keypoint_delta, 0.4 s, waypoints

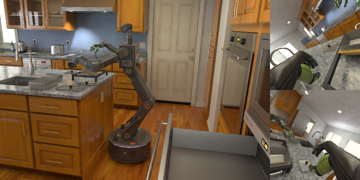R -517 316 2892, -35 80 -49, -68 -58 -45, 35, tips 15 22 125, 24 71 126, 6 72 125, -10 40 66, -22 39 60. L -654 444 2415, -28 89 36, 53 46 -72, 19, tips 15 -30 124, 21 -64 125, 4 -63 125, -13 -64 121, -28 -66 109. Base. Camera 1487, 1 27 96, 100 -2 0

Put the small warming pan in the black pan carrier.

R500500500503503502497497498t500500500i500501500m500500500r500500499l500500500 L449501441475497478461500448t500500500i500499500m500500500r500500500l500500500 B500500500
